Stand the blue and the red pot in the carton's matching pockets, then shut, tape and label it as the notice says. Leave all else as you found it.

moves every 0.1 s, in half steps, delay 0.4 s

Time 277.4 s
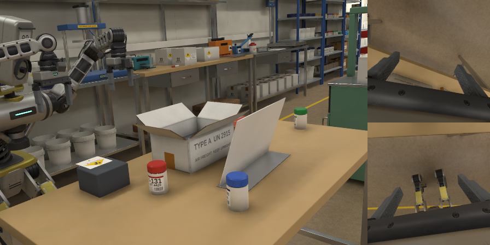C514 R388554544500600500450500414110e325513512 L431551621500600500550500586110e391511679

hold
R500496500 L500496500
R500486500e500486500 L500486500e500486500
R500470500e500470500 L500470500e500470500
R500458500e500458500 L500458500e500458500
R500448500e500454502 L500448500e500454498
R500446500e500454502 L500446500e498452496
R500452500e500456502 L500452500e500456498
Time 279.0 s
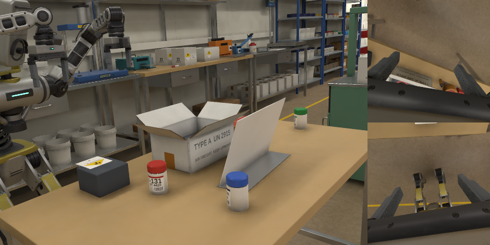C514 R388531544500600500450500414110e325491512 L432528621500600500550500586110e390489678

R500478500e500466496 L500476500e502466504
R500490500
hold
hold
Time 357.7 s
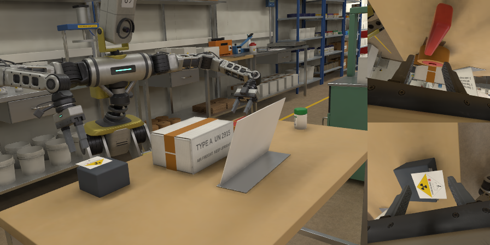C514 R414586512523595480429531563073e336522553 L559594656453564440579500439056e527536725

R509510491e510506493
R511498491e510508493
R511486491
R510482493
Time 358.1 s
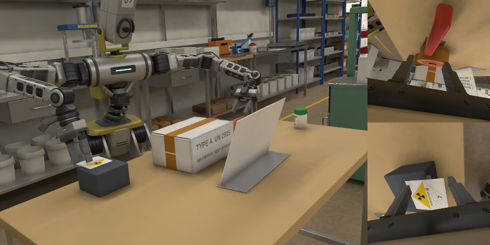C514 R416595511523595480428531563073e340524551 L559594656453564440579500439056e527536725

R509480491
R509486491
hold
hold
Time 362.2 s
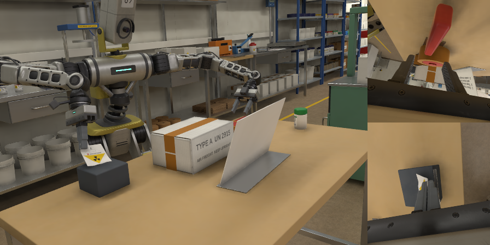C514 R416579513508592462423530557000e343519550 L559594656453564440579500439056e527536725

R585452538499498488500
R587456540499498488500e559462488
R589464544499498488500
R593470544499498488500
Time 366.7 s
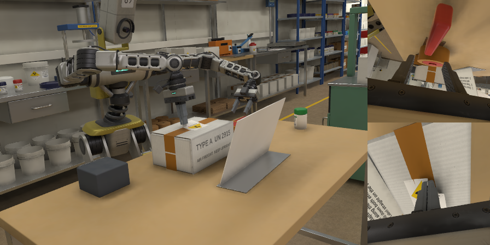C514 R496579558507600495423509563000e422518556 L559594656453564440579500439056e527536725

R498512500500500502540
R498506500500500502540
R498502500500500502540
R500496498498500500532
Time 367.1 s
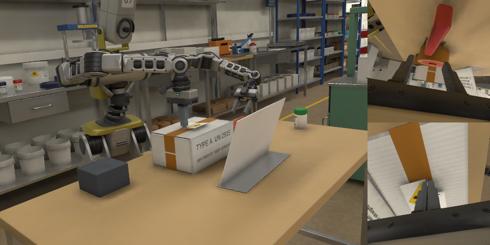C514 R497580558501600500422501563000e424520557 L559594656453564439579500439056e527536725

hold
hold
hold
R500494500
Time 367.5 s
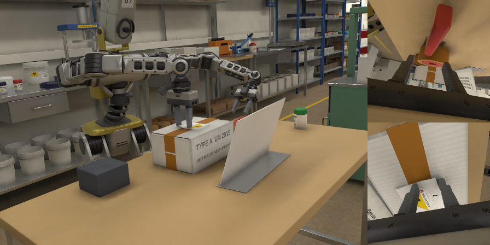C514 R496581558500600501422499563054e424520557 L559594656453564440579500439056e527536725

R500486500
R500478500
R500474500
R500476500
R500482500
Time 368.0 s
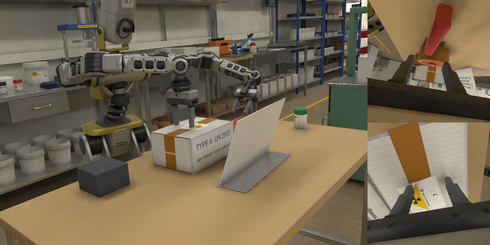C514 R496579558500600500422500563061e424519558 L559594656453564440579500438056e527536725

R500490500
hold
hold
hold
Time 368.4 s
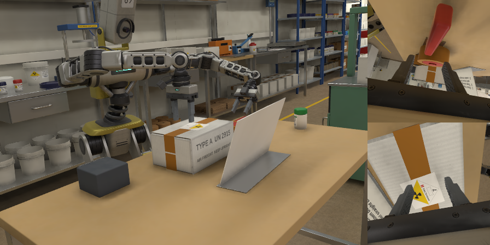C514 R496574558500600500422500563061e424517558 L559594656453564440579500439056e527536725

R506504502500498500480
R512508505500496500500
R523514508500492500500
R529518510500488500500
R531522512500486500500
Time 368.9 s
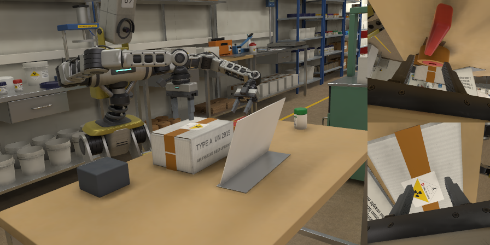C514 R496574558500600500422500563061e425517558 L559594656453564440579500439056e527536725

R529520510500488500500
R521518507500492500500
R512516503500496500500
R504514502500498498500
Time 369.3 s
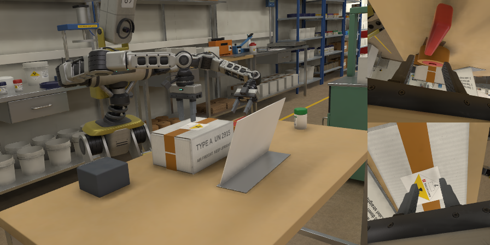C514 R502577560500600500417500556041e430520563 L559594656453564440579500439056e527536725

R502510500
R500506498
R500504500
hold
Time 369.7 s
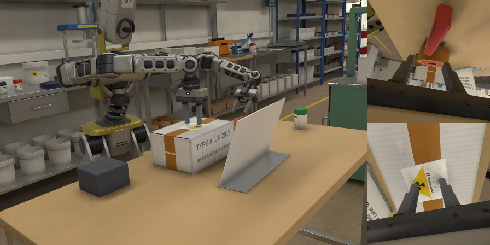C514 R505581561500600500415500553041e433523565 L559594656453564440579500439056e527536725

R500502500
hold
hold
hold
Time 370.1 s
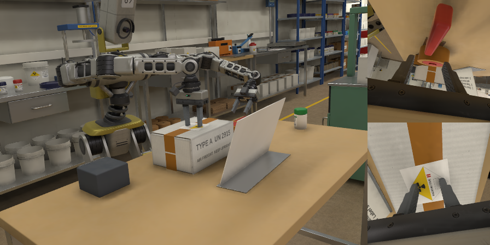C514 R505582561500600500415500553041e433523565 L559594656453564440579500439056e527536725

R500500500500502500500
R500500500500504500500
R500500500500508500500
R500500500500510500500
R500500500500512500500
R500500500500512500500
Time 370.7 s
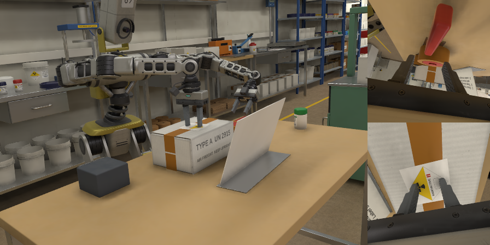C514 R505582561500600500416500554041e433523565 L559594656453564440579500439056e527536725

R500500500500510500500
R500500500500506500500
hold
hold
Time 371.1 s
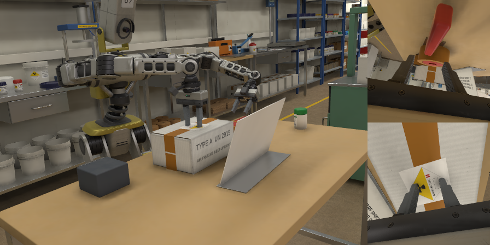C514 R505582561500600500420500560041e433523565 L559594656453564440579500439056e527536725

R500502500
hold
hold
R500504500
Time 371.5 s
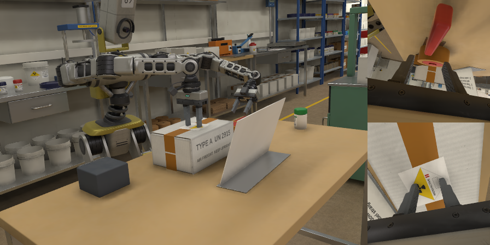C514 R505582561500600500422500563041e433523565 L559594656453564440579500439056e527536725

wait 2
R500504500500502500500
R500504500500504500500
R500504500500508500500
R500504500500512500500
R502504502500514500500
R502504502500512500500
R502504500500510500500
R500504500
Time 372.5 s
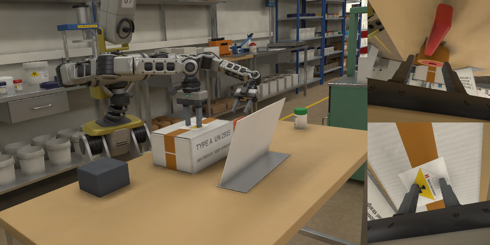C514 R505582561500600500426500567041e433523565 L559594656453564440579500439056e527536725

R500504500500504500500
hold
hold
R498498500
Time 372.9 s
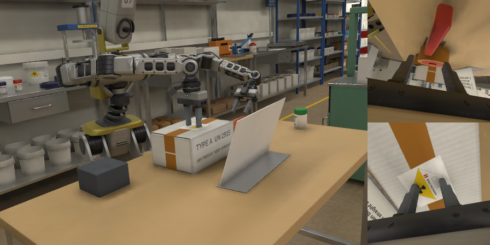C514 R505582561500600500430500571041e433523565 L559594656453564440579500439056e527536725

R496494498500498500460
R490486497500492500460
R482482497500488500463
R476488498500486500500
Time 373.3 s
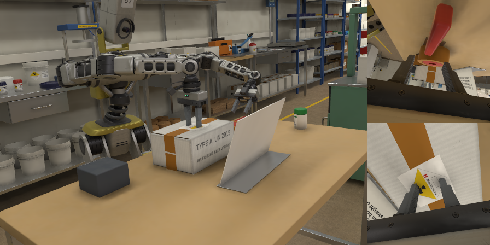C514 R505582561500600500431500572041e433523565 L559594656453564440579500439056e527536725

R476498498500486500500
R484510499500490500500
R494520498
R498522500
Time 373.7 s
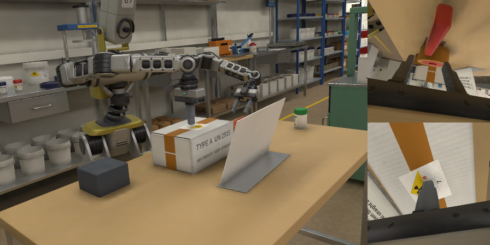C514 R501579561500600500424500565000e430521562 L559594656453564440579500439056e527536725

R500516500
hold
R500506500
R502492498
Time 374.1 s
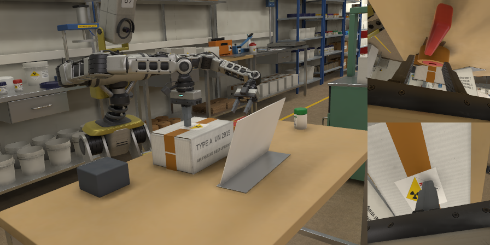C514 R500582560500600500422500563000e427522560 L559594656453564440579500439056e527536725

R508476493
R525478480
R540496469
R530520476
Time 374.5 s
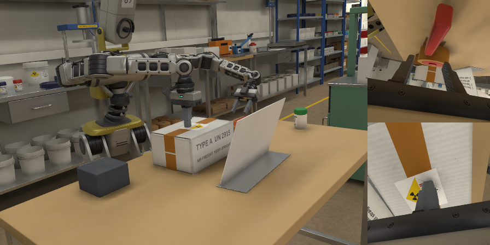C514 R500582560500600500422500563000e428521560 L559594656453564440579500439056e527536725

R511530491
R500522498
R500506500
R502492502
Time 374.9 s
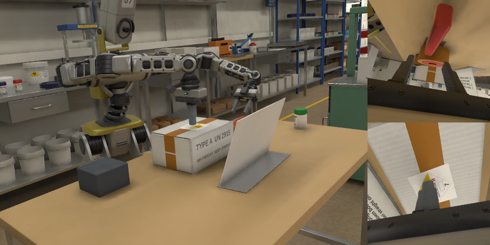C514 R506581556500600500423500563000e434524566 L560594656453564440579500439056e527536725

R507476508
R520478527
R531496542
R524518530
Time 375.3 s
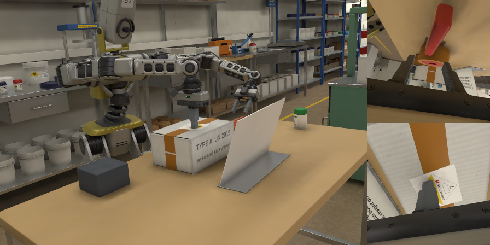C514 R506582556500600500423500563000e435524566 L559594656453564440579500439056e527536725

R511528511
R500522500
R500506500
R498492502
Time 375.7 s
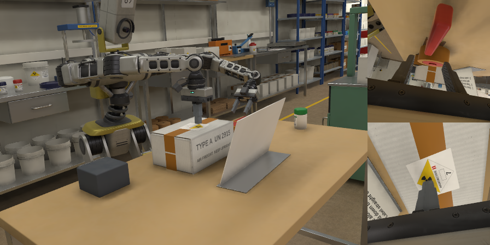C514 R511581562500600500423500563000e439525572 L560594656453564440579500439056e527536725

R492476507
R475478520
R460496531e459472453
R467518522
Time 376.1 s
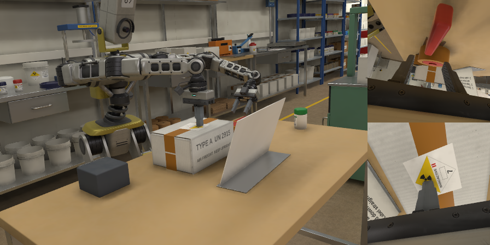C514 R511582562500600500423500563000e439525572 L559594656453564440579500439056e527536725

R487528509
R500522502
hold
hold
